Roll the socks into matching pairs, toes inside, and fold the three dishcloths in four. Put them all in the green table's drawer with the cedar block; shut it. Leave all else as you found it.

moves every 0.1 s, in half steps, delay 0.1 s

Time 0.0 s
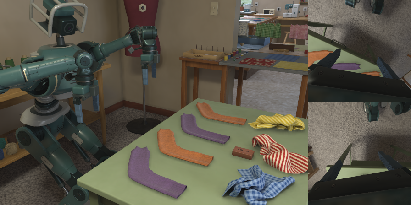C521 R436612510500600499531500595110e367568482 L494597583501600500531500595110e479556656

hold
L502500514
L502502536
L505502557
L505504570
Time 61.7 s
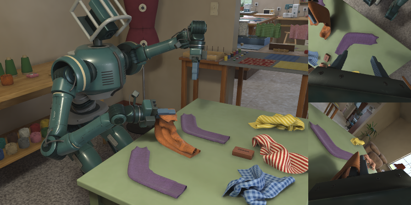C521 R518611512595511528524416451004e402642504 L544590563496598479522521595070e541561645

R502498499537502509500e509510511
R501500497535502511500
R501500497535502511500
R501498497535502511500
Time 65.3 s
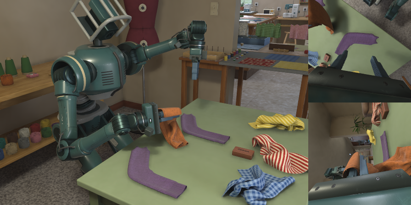C521 R522608505595494531509599493004e412651515 L544590563496598479522521595070e541561645

hold
hold
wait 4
R500498500
R499492503503500493500
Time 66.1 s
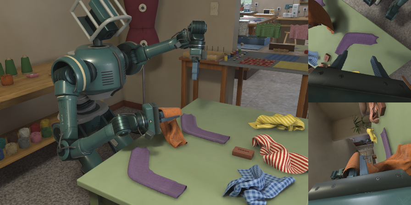C521 R522608505595493531507600500004e412651515 L544590563496598479522521595070e541561645

R499484503507500488500
R498478504509500485500
R498474504507502486500
R496470505507502486500
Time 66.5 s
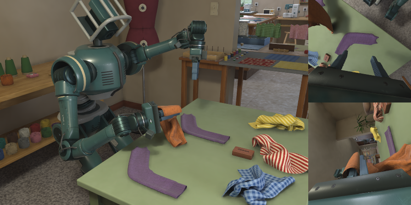C521 R522605506594484531515599504004e414653519 L544590563496598479522521595070e541561645

R496470505507500486500
R496468505509500485500
R497466507509500485500
R495464508506500484500
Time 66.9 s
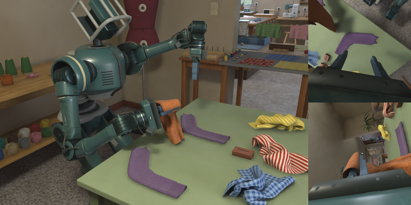C521 R521598507592473529526596509004e416654522 L544591563496598479522521595070e541561645

R494464506506500484500
R496464505509500485500
R495464508509500485500
R495464508507500486500
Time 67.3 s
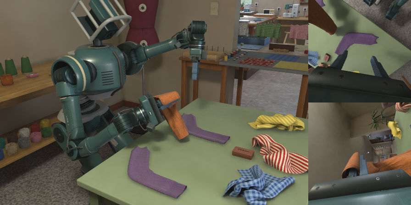C521 R520591508588462527536592514004e420655525 L544590563496598479522521595070e541561645

R494466506507500486500e525506524
R496468505508500483500e527506528
R496470505508500483500e523504525
R496472505507500486500e520502523
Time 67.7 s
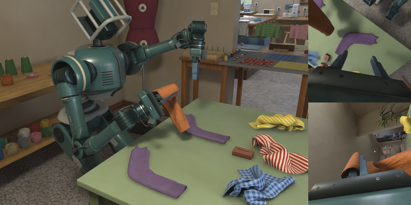C521 R519584510583450524546587519004e425656530 L544591563496598479522521595070e541561645

R495474503507500486500
R495476503507502486500
R497480502507502486500
R498488501505500490500
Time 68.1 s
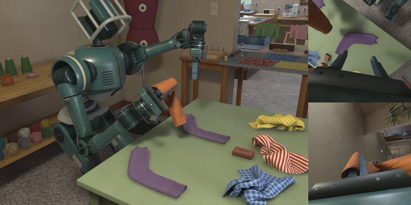C521 R518578510578441521555581523004e429656535 L544590563496598479522521595070e541561645

hold
hold
hold
hold
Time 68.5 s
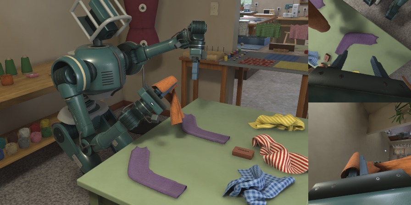C521 R518577510576438520557579524004e430656536 L544591563496598479522521595070e541561645

hold
hold
hold
hold
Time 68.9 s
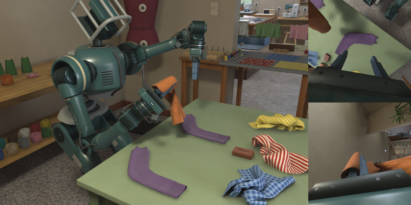C521 R518577510576439520557579524004e430656536 L544591563496598479522521595070e541561645

hold
hold
hold
hold
hold
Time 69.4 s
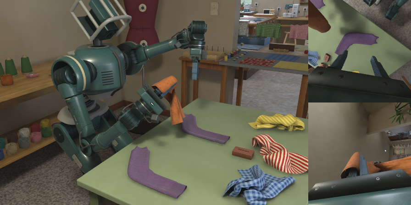C521 R518577510576439520557579524004e430656536 L544590563496598479522521595070e541561645

hold
hold
R498498501
R498494504504494500500
R495486510512484500500e494496483
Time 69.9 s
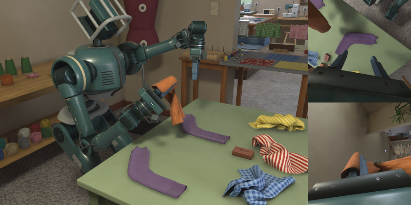C521 R518577510576439520557579525004e430656536 L544590563496598479522521595070e541561645

R494476516518474498500e488494467
R491470523523464499500e486490457
R490468525531454504500e484484449
R490468525537446509500e478480440
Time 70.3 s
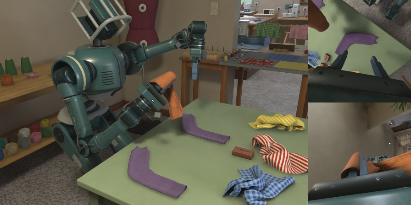C521 R517572514571435527549573547004e427654527 L544591563496598479522521595070e541561645

R489470524543440515500e474474434
R494478520548436524500e469468430
R498486516553434530500e465462427
R504498507557436537500e462456429
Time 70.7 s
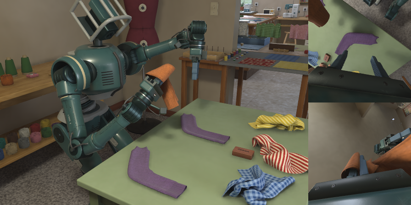C521 R515567519566433535512555583004e420648512 L544590563496598479522521595070e541561645

R509508496561438544500e458452432
R514518489563442550500e456448436
R516526480562448553500e458446442
R517534475562456553500e458448449
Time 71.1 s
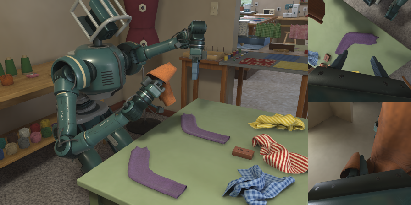C521 R517569518571439536462510592004e412637499 L544590563496598479522521595070e541561645

R518540469560466549500e457450456
R514542467555474545500
R510538467548480541500
R506532472539486532500
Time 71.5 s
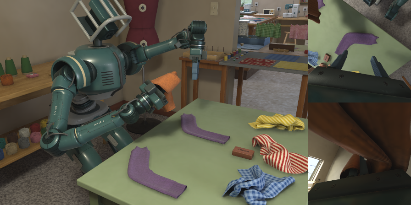C521 R521578512582452530448457574004e404627491 L544590563496598479522521595070e541561645

R505526478530492524500
R503516486517496515500
R502506496
R502500499503500501500
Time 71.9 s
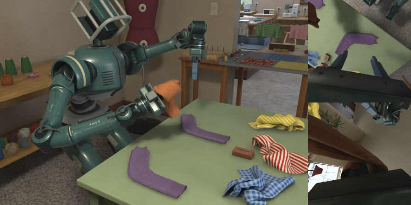C521 R521583508587460527452437561004e401624489 L544590563496598479522521595070e541561645

R500500500
hold
hold
hold
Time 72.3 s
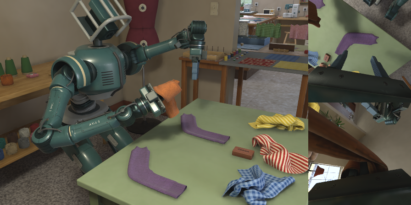C521 R521583508587459526452437561004e401625490 L544590563496598479522521595070e541561645

hold
hold
hold
hold
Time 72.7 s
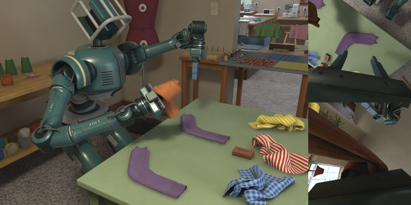C521 R521583508587459526452437561004e401625490 L544590563496598479522521595070e541561645

hold
hold
hold
hold
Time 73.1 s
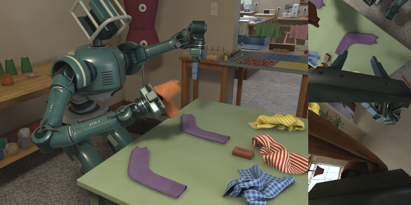C521 R521583508587459526452437561004e401625490 L544590563496598479522521595070e541561645

hold
hold
R504502507509494503500 L508500509501496502500
R507504515519486507500 L516498521502492506500
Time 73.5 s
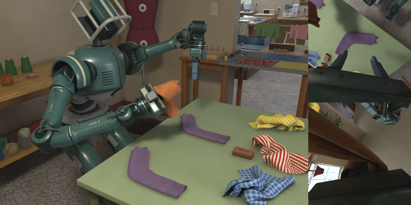C521 R522583508587459527452435559004e401625490 L544590563495598480521521596070e541561646

R507504519523482509500 L521498529502488506500
R507504519524484508500 L523498533502488506500
R507504519524484508500 L527498535503490505500
R509504521524484511500 L529498538503490505500
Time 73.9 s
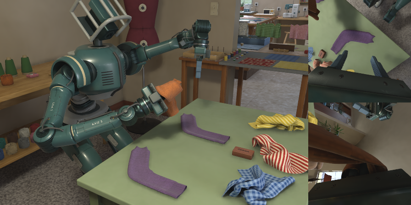C521 R523584512586459530450424541004e403624489 L549590570493598480512520597070e541562650

R511504521524484511500 L532498542500488504500
R510504522523484509500 L533498543500488504500
R512508523524484508500 L536498546502488506500e499500532
R512506523524484508500 L538498547503490505500
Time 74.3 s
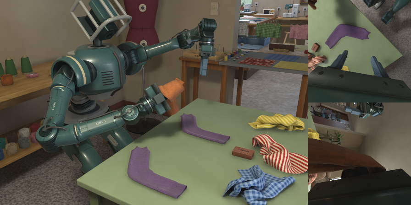C521 R526585517585460533452415521004e406623489 L556590579490598481503520598070e542563657

R512506526524486511500 L538496547502490503500
R512506526522486512500 L538496547500488504500
R513508527524486511500 L539496549502488506500
R515506526523486509500 L538498547503488505500
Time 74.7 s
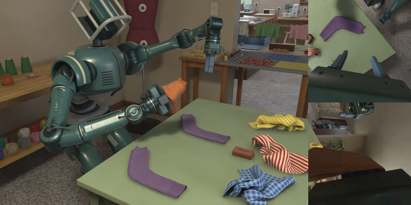C521 R528586523585461535457410502004e409624489 L564589589488597481494519598070e541564663

R513508527524488511500 L536498546503490505500
R513506527522488512500 L534498545500490504500
R514508529522488512500 L534498545500488504500
R516508528522488512500 L533498540503488505500
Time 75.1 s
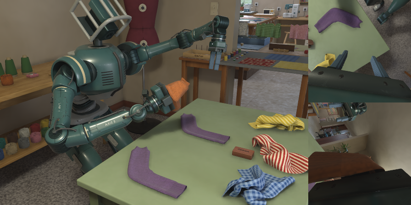C521 R531588529585462536465408483004e413625491 L572588599486597480485518597070e541565667

R517510530522488512500 L531498537503488505500
R517510530522488512500 L529498534502488503500
R518510531523488514500 L525498531502490503500
R519510533521488515500 L522498526502490506500
